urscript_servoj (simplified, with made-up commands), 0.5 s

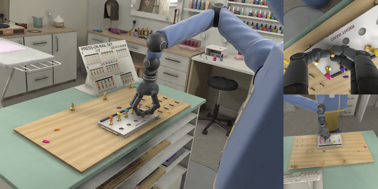R joints 115 50 -119 127 -70 5 118, 609 -255 843, 3 4 -100, 69 72 5, 0, tips 0 -13 158, 15 10 160, -15 9 160. Torso joints 571. Base. Camera 88 861 1443, 40 -83 -37, -88 -47 9
servoj([2.0014, 0.8697, -2.0795, 2.2246, -1.2272, 0.0909, 2.0664])
rq_move(255)
set_thumb([0.000, -0.013, 0.158])
set_index([0.015, 0.010, 0.160])
set_middle([-0.015, 0.009, 0.160])
set_torso([0.571])
set_base([0.000, 0.000, 0.0000])

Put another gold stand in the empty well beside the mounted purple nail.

servoj([1.9894, 0.8689, -2.0821, 2.2213, -1.2218, 0.0786, 2.0634])
rq_move(254)
set_thumb([0.000, -0.011, 0.158])
set_index([0.015, 0.008, 0.160])
set_middle([-0.015, 0.008, 0.160])
set_base([0.000, 0.000, -0.0005])
